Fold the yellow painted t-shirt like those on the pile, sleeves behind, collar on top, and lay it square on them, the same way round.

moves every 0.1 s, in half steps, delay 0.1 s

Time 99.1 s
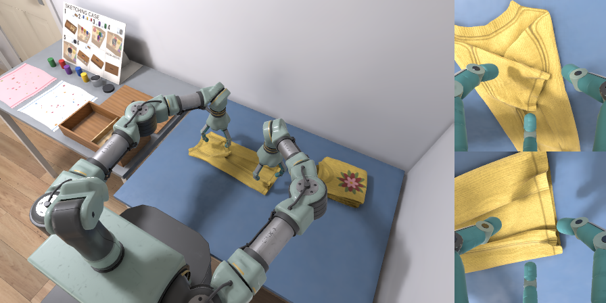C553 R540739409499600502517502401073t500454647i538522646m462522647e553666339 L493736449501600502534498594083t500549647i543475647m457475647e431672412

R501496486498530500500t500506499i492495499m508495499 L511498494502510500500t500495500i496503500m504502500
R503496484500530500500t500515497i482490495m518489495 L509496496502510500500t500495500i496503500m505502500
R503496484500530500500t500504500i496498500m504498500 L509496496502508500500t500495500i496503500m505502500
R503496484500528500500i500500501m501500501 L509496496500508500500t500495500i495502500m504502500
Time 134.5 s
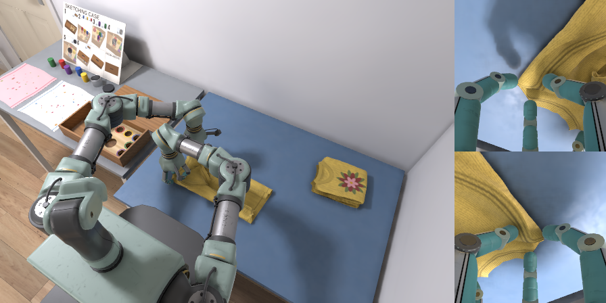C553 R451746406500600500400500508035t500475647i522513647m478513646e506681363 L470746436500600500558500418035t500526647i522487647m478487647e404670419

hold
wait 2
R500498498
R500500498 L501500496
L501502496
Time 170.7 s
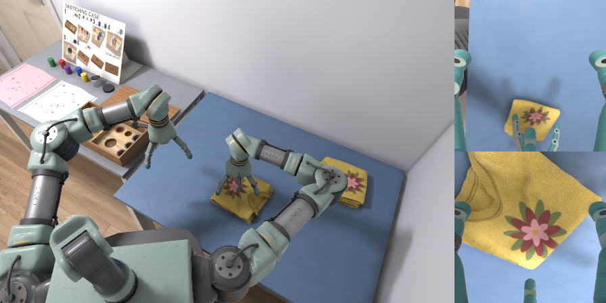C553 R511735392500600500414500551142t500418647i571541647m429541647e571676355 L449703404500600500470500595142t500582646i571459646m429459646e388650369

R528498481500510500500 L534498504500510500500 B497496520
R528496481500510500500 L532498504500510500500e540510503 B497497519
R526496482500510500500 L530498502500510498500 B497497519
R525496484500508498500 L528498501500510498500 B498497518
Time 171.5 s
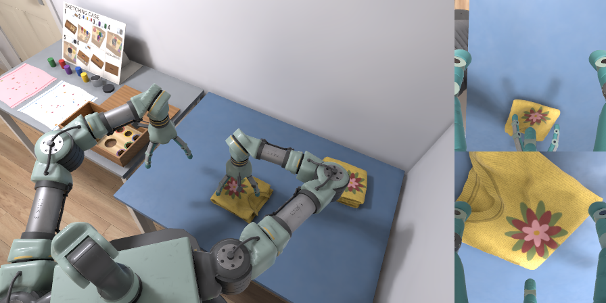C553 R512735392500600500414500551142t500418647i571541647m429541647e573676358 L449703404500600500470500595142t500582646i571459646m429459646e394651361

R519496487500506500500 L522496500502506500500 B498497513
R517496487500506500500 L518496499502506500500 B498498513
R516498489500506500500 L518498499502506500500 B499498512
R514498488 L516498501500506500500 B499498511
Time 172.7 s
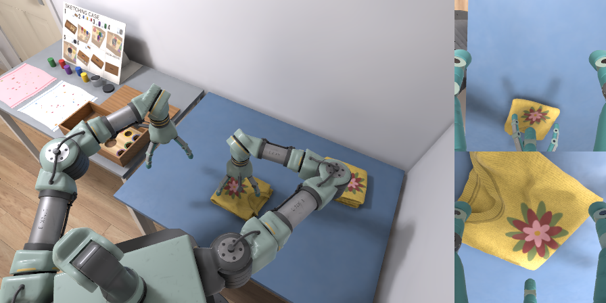C553 R512735392500600500414500551142t500418647i571541647m429541647e575675359 L450703405500600500470500596142t500582646i571459646m429459646e399650355

L501498496
hold
hold
hold
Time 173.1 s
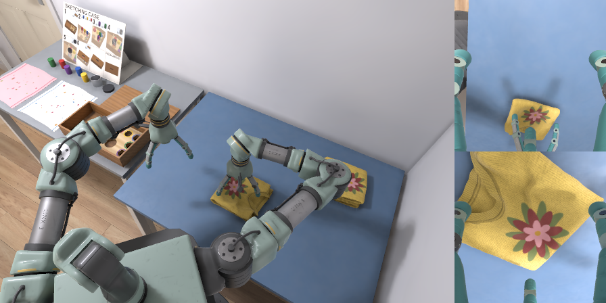C553 R512735392500600500414500551142t500418647i571541647m429541647e575675360 L450703405500600500470500596142t500582646i571459646m429459646e399650355

hold
R498504498
R498514498
R496524497
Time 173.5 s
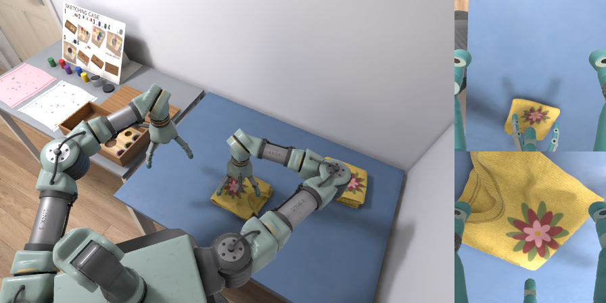C553 R512735392500600500414500551142t500418647i571541647m429541647e575675360 L450703404500600500470500596142t500582646i571459646m429459646e399650355

R496530497500498500500
R496532497
R496532497
R496528497
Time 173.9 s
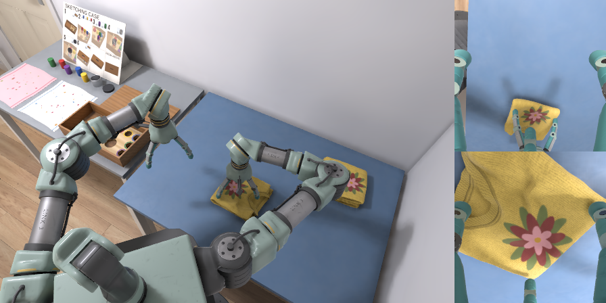C553 R512741392500600500414500550142t500418647i571541647m429541647e574677360 L450703405500600500470500596142t500582646i571459646m429459646e399650355

R498522498
R499512496
hold
hold
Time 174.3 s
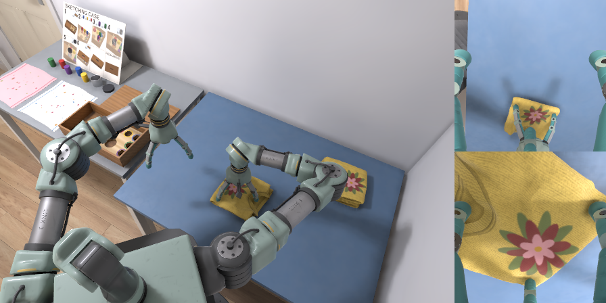C553 R512745392500600500413500550142t500418647i571541647m429541647e574679360 L450703405500600500470500596142t500582646i571459646m429459646e399650355

R498498498
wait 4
R496496497
hold
hold
hold
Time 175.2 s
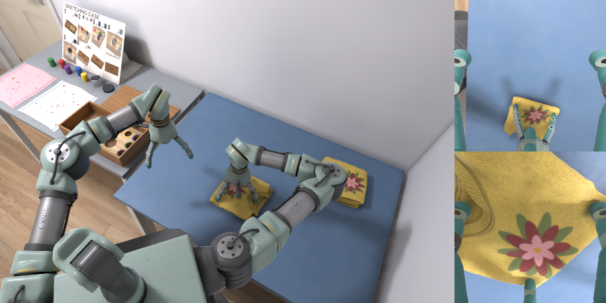C553 R511746392500600500413500550142t500418647i571541647m429541647e574679360 L450703404500600500470500596142t500582646i571459646m429459646e399650355

hold
R498498498
R498500498
hold
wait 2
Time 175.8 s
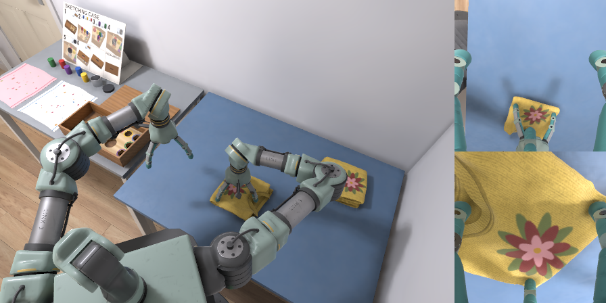C553 R511746392500600500413500550142t500418647i571541647m429541647e574679360 L450703404500600500470500596142t500582646i571459646m429459646e399650355

R500500498
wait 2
R498498498
hold
Rm501500500
R498498498
hold
Ri501500500
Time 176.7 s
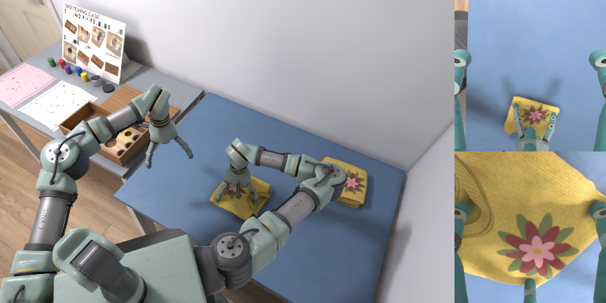C553 R511746392500600500413500550142t500418647i571541647m429541647e574679360 L450703404500600500470500596142t500582646i571459646m429459646e399650355

Ri501500499
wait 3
R498500498
Ri499500500
hold
hold
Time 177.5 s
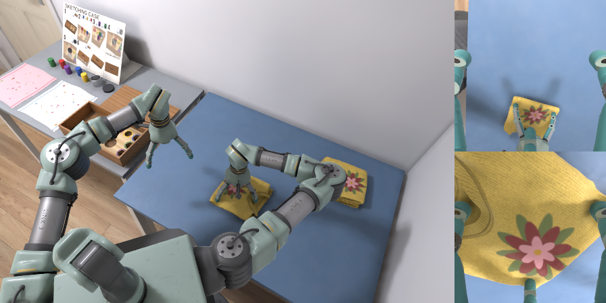C553 R511747392500600500414500550142t500418647i571541646m429541647e574680360 L450703404500600500470500596142t500582646i571459646m429459646e399650355

R500500498i500501501m500501500
hold
Ri499500501
R498498498
hold
R498500498
hold
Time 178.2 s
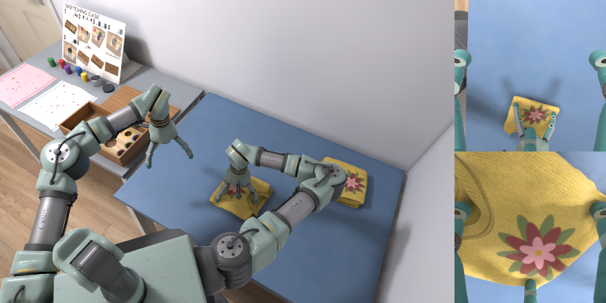C553 R511747392500600500414500550142t500418647i571541647m429542646e574680360 L450703404500600500470500596142t500582646i571459646m429459646e399650355

R500500498500496498500
R502498500500490498500m500499500
R504498501500484498500
R506500501500482500500i499499500
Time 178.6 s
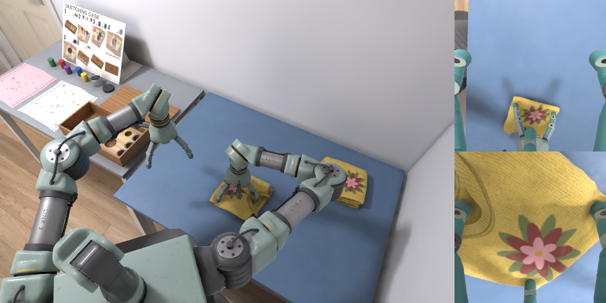C553 R512747392500600500412500547142t500418647i571542646m429541647e574680360 L450703404500600500470500596142t500582646i571459646m429459646e399650355

R506500503500480500500m501500500
R506500503500478500500i499498501m501501500
R505498505500476498500
R507498503500474498500
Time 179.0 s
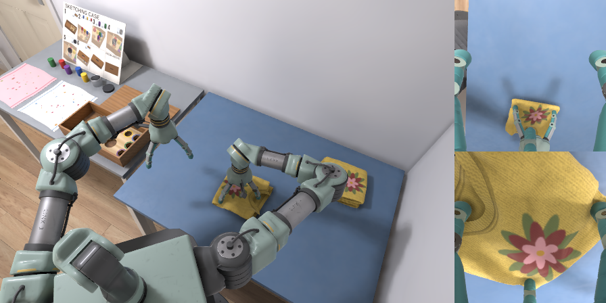C553 R513747393500600500407500536142t500418647i571542646m429540646e574679360 L450703404500600500470500596142t500582646i571459646m429459646e399650355

R507500503500472498500i498497501
R509500504500470500500
R509500506500468500500m500501500
R511500506500466500500
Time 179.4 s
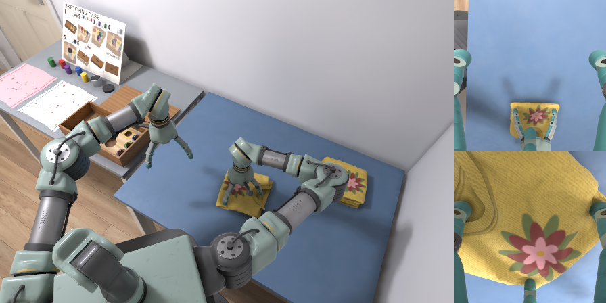C553 R515747394500600500401500516142t500418647i571541647m429541646e575679359 L450703404500600500470500596142t500582646i571459646m429459646e399650355

R511500506500466498500
R513498507500464498500
R513498507500464498500
R513500507500462498500
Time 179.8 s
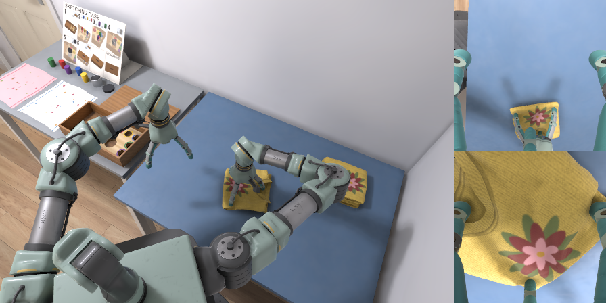C553 R517747396500600500400500498142t500418647i571541647m428541646e575678358 L450703404500600500470500596142t500582646i571459646m429459646e399650355

R515500507500462498500
R515500507500462500500
R515500507500462500500m501500501
R515500507500462498500m502500501
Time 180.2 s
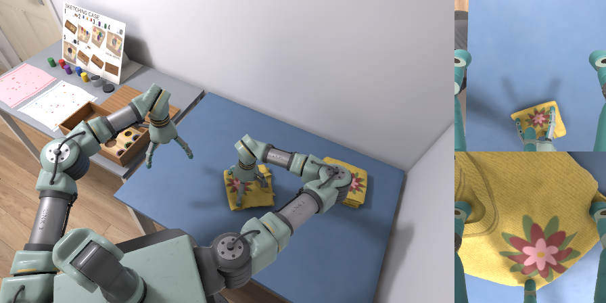C553 R519748397500600500403500475142t500418647i571541647m428541646e576678357 L450703404500600500470500596142t500582646i571459646m429459646e399650355

R517498507500462498500i499498501
R517500507500462498500
R517500507500462498500
R517500507500462498500
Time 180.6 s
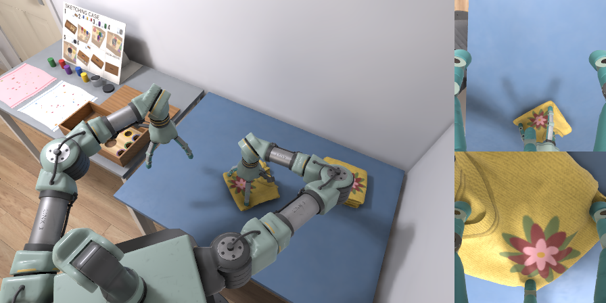C553 R522748399500600500412500453142t500418647i571541647m428542646e577677357 L450703404500600500470500596142t500582646i571459646m429459646e399650355

R517500507500464498500i499497501
R517500507500464500500m503499501
R517500507500466500500
R517500507500466498500
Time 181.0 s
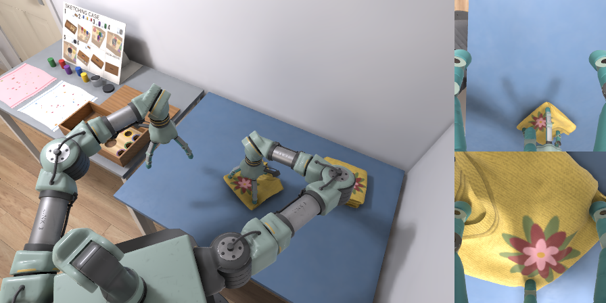C553 R525748401500600500424500435142t500418647i571541647m429542646e578677356 L450703404500600500470500596142t500582646i571459646m429459646e399650355

R517500507502468498500
R517500507502470498500
R515500507502472500500
R513500507500474498500
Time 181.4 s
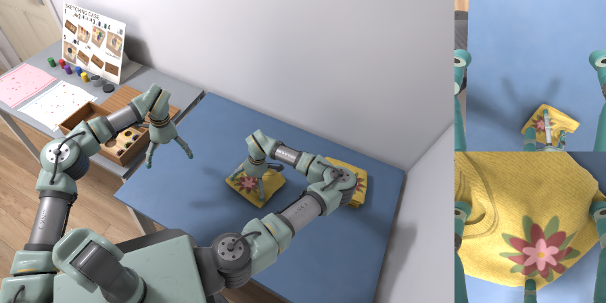C553 R528748403500600500438500421142t500418647i571541647m429541646e578676355 L450703404500600500470500596142t500582646i571459646m429459646e399650355

R513500505500476498500i499498500
R513500505500476498500
R511500504502480498500i499499500m503499501
R509500504502482498500
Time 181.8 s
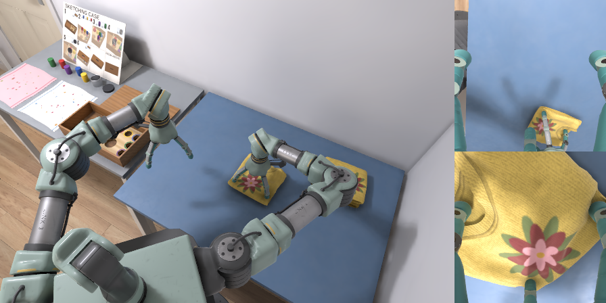C553 R530748404500600500451500413142t500418647i571540646m429541646e579676354 L450703404500600500470500596142t500582646i571459646m429459646e399650355

R508500501502488498500
R504500501500492500500i500499501m503498502
hold
hold
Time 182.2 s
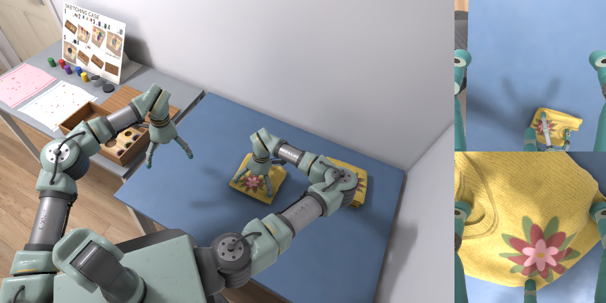C553 R531748405500600500457500410142t500418647i571541646m428541646e579676354 L450703404500600500470500596142t500582646i571459646m429459646e399650355

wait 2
R503500496
R506500499502496498500
R508500500503490496500
R510500502502484498500m503499501
